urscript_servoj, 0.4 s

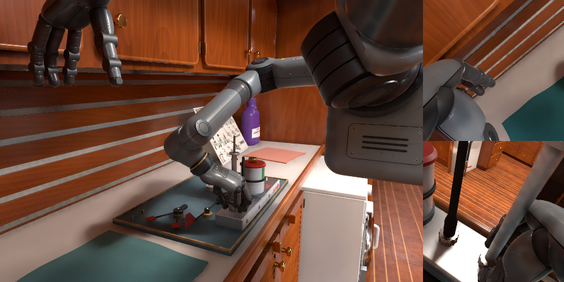R joints 85 29 -96 99 119 -94 -105, 379 -54 65, 2 -31 -95, -98 -20 4, 26, tips 17 26 123, 25 69 125, 6 68 124, -13 40 63. L joints 61 138 -39 141 114 -53 35, 428 335 397, 0 0 -100, -100 0 0, 96, tips 17 13 122, 29 -106 123, 6 -107 125, -18 -107 121. Torso joints 764. Base. Camera 48 630 390, 49 -85 -20, -87 -50 -1
servoj([1.4846, 0.5023, -1.6700, 1.7202, 2.0734, -1.6466, -1.8257]) # right
rq_move(186) # right
set_thumb([0.017, 0.026, 0.123]) # right
set_index([0.025, 0.069, 0.125]) # right
set_middle([0.006, 0.068, 0.124]) # right
set_ring([-0.013, 0.040, 0.063]) # right
servoj([1.0629, 2.4165, -0.6822, 2.4660, 1.9874, -0.9305, 0.6102]) # left
rq_move(0) # left
set_thumb([0.017, 0.013, 0.122]) # left
set_index([0.029, -0.106, 0.123]) # left
set_middle([0.006, -0.107, 0.125]) # left
set_ring([-0.018, -0.107, 0.121]) # left
set_torso([0.764])
set_base([0.000, 0.000, 0.0000])

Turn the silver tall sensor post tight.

servoj([1.5712, 0.4056, -1.7742, 1.9176, 1.7953, -1.7508, -2.1664]) # right
rq_move(184) # right
set_thumb([0.017, 0.025, 0.123]) # right
set_index([0.025, 0.068, 0.125]) # right
set_ring([-0.013, 0.040, 0.066]) # right
servoj([1.0612, 2.4109, -0.6780, 2.4611, 1.9875, -0.9357, 0.6116]) # left
set_torso([0.763])
